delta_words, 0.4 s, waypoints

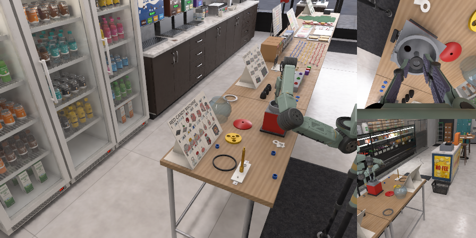R 604 775 1439, 0 99 12, -100 0 0, 32. Base. Camera 998, -2 53 85, 100 3 0

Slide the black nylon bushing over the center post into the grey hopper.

R down 3 near 1 tipaway 0 close 11 B500500500
